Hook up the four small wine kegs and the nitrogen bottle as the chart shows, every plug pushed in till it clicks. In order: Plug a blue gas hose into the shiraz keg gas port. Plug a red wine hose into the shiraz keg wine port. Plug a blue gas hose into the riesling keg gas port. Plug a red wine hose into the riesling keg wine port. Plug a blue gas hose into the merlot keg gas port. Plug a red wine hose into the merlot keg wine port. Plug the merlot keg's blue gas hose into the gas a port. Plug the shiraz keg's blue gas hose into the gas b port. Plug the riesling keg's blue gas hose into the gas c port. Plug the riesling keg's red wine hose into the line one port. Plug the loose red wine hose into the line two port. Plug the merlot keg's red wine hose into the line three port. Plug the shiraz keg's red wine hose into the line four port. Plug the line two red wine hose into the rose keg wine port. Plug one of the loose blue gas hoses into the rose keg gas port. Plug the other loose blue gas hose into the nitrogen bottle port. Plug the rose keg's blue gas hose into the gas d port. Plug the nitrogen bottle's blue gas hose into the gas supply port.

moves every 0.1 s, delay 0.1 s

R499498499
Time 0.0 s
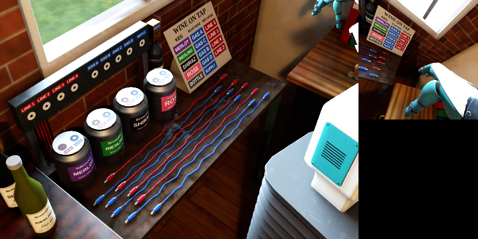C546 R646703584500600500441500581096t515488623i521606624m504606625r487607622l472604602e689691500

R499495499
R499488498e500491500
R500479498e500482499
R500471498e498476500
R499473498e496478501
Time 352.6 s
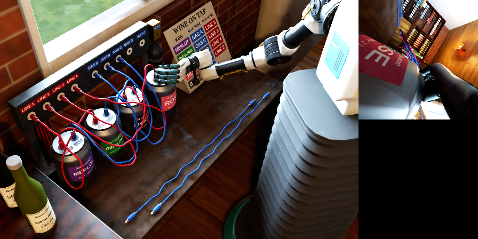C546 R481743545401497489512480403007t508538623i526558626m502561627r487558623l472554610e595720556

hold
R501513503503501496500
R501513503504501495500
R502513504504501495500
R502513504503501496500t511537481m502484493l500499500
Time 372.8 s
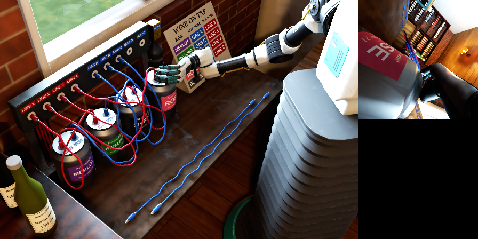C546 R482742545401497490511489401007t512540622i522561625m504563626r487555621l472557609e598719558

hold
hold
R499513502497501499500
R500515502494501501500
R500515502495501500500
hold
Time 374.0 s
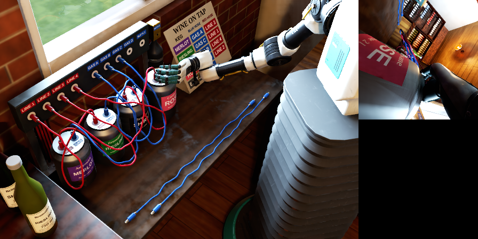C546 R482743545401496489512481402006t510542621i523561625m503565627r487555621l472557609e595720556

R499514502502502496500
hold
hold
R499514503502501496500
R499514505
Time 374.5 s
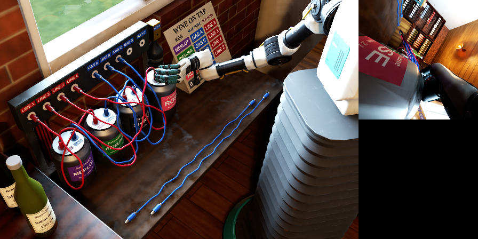C546 R482743545401497489512481402006t509542621i523561625m503566627r487555621l472557609e596720556

R499514506
R499514507502502496500
hold
hold
R499514505t509523487m502481492l500499500
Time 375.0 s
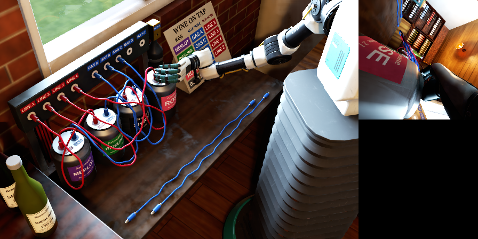C546 R482743546401498488512481403003t510548619i523563626m503568628r487555621l472557609e595720557

Rt508520489i497478491m502482493
Rt507515493i497481493m501484494
R499510503502501497500t504508497i499490497m501491497
R500502500501501499500t501500500i502499500m501500500l500501500
R500497498500500500500t501498500i501502500m501502500r500502500l500503500
R500496498500500501500t501496500i501504500m501504500r500505500l500505500
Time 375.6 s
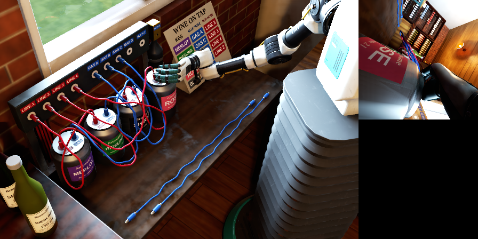C546 R482744546401499489511480403004t510547619i522564626m503568628r487555621l472557609e597720557

Rt501489502i500505499m501504499r500509500l500509500
R501496497t503484504i500502499m501499498r500509500
R500496497504500499500t504485504i499499499m501495498l500506500
R499495497509500496500t503492503i499498500m500495499
R498495497513501494500i499498500m500496499
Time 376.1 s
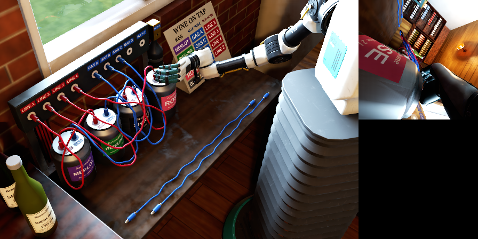C546 R481742545401501489511486402022t514530624i522566625m504567626r487565621l472567609e599719559

R497495497515501493500
R498496497512500494500t501500500
R499496498507500497500
hold
hold
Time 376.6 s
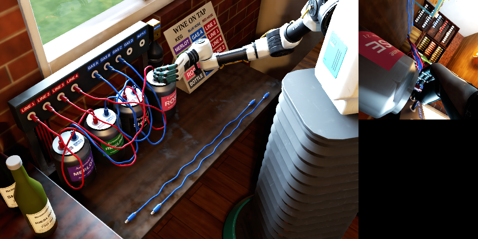C546 R481741545401510491510501400021t515529624i521565625m504565625r487566621l472567609e600716564

hold
Rt500504500i500496500m500495500r500496500l501494500
hold
Rt500504500i500495500m500495500r500496500l500494500
Rt500504500i500495500m500495500r500496500l500494500
Rt500499500i500499500m500499500r500495500l500496500
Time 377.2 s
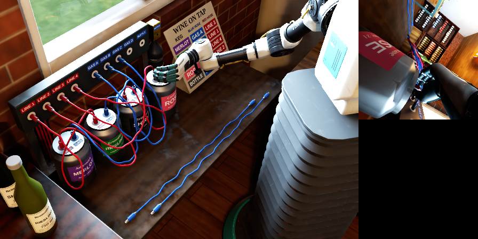C546 R481741545401510490510501400013t515533624i521561626m504560626r487561621l472560609e600716564

Rt501513495i499494497m501497498r500495500
Rt503528488i499487494m501494496
Rt505536482i499481492m501490495
hold
hold
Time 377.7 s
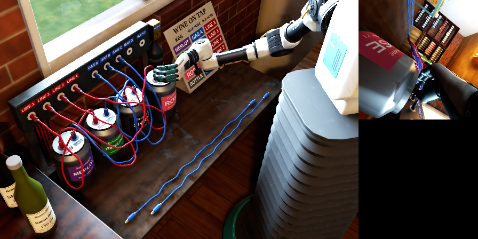C546 R481741545401510491510501400009t515536623i521560625m504560625r487557622l473557609e600716564

Rt504534483i499480492m500489496r500498500l500499500
Ri499479492
Rt505534482m501488495r500497500l500499500
hold
R501501500497500504500t505534482i497478491m501487495r500496499l500498500
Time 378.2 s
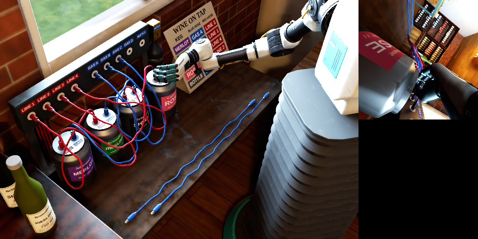C546 R481741545401510490510501400008t515537623i523561626m504560626r487557623l472556609e600716564

R502502501494500508500
R502504501494500507500
R501504500
R500505500498500500500
R500505500
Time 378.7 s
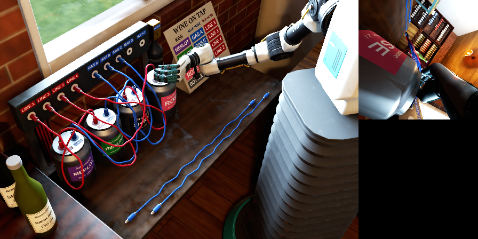C546 R481742545401501489510494401008t514537623i521561626m503560626r487556623l472555609e599718560

R500505500
hold
hold
R501506500499501499500
R501508501498501499500
R501510501
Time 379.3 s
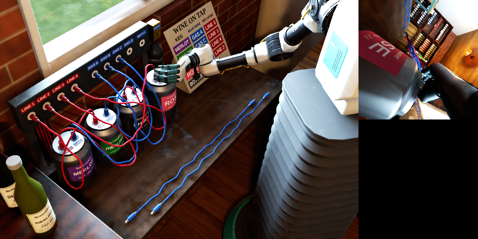C546 R481742545401500490510493401008t514537623i521561626m503561626r487556623l472555609e599719559

R500511502499500498500t506535482i499477490m501485493r502492497
hold
R500510502500501498500
hold
R500506501
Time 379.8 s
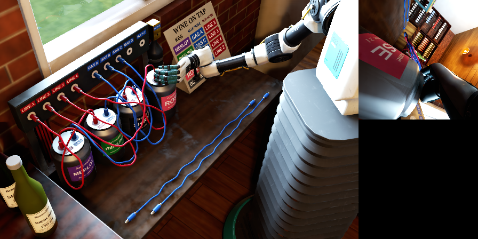C546 R481743546401499489511490401008t513538623i525560626m502560626r488555623l472555609e598719558

hold
R500504500t506532484i495480491m502487494r500495497
R500499499500500500500t504517493i496489495m502494496r500501498l499505500
R501496499t502498500i497500499m501502498r500508499l498511500
R503496499t502491501i499505500m501505499r501508499l500509500
R509495499t501490501m501504499r500509500l500508500
